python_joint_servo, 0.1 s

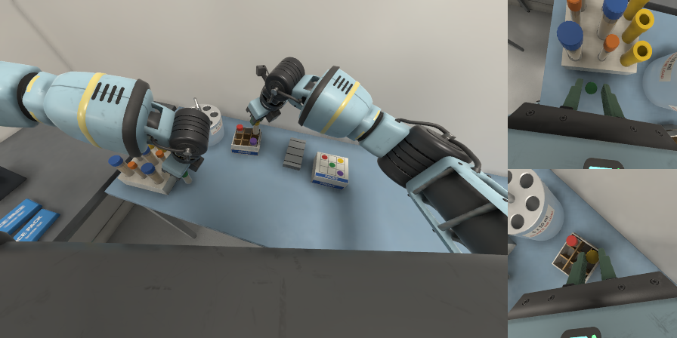R joints 99 13 -70 75 -120 72 18, 647 4 102, 37 30 -88, 64 -77 1, 23. L joints 130 32 -119 118 -103 92 156, 454 225 79, 17 46 -87, 94 -35 0, 35. Torso joints 405. Base. Head 1 57. Camera 185 2 497, 55 1 -84, 3 -100 0
right.servo_j([1.721, 0.229, -1.227, 1.313, -2.102, 1.264, 0.320])
right.gripper.move(0.023)
left.servo_j([2.262, 0.551, -2.077, 2.052, -1.796, 1.603, 2.717])
left.gripper.move(0.035)
torso.move(0.405)
base.move(0.000, 0.000, 0.000)
head.move(0.026, 0.991)

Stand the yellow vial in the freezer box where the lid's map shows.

right.servo_j([1.695, 0.227, -1.239, 1.299, -2.119, 1.232, 0.314])
right.gripper.move(0.020)
left.servo_j([2.237, 0.544, -2.087, 2.041, -1.822, 1.591, 2.725])
